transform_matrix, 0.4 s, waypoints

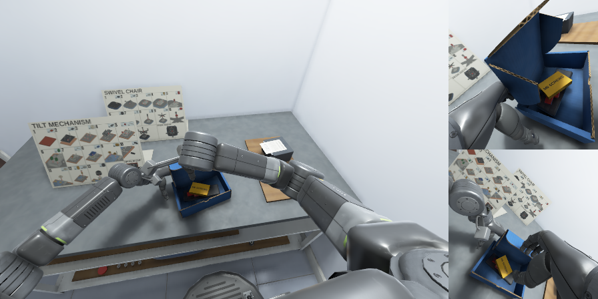R 427 9 1009, 6 1 -100, 98 17 6, 44, tips 15 17 125, 21 76 126, 4 76 126, -13 77 121, -28 78 109. L 502 96 822, -15 -21 -97, -82 57 0, 91, tips 15 6 124, 21 -100 125, 4 -99 126, -12 -100 122, -28 -99 105. Base. Head -14 45. Camera 76 -18 1442, 68 -17 -71, -24 -97 0
right matrix: -0.172 0.983 0.060 0.427 0.985 0.171 0.009 0.009 -0.001 0.061 -0.998 1.009; gripper: 0.044; thumb: 0.015 0.017 0.125; index: 0.021 0.076 0.126; middle: 0.004 0.076 0.126; ring: -0.013 0.077 0.121; little: -0.028 0.078 0.109
left matrix: -0.551 -0.821 -0.151 0.502 -0.793 0.572 -0.210 0.096 0.258 0.004 -0.966 0.822; gripper: 0.091; thumb: 0.015 0.006 0.124; index: 0.021 -0.100 0.125; middle: 0.004 -0.099 0.126; ring: -0.012 -0.100 0.122; little: -0.028 -0.099 0.105
base: 0.000 0.000 0.000
head: -0.244 0.784

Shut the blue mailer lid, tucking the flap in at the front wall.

right matrix: -0.172 0.979 -0.109 0.487 0.985 0.170 -0.021 0.017 -0.002 -0.111 -0.994 1.001; middle: 0.004 0.077 0.126
left matrix: -0.551 -0.821 -0.151 0.502 -0.793 0.572 -0.210 0.096 0.259 0.004 -0.966 0.822; gripper: 0.090; thumb: 0.015 0.007 0.124; middle: 0.004 -0.100 0.126; little: -0.028 -0.100 0.105
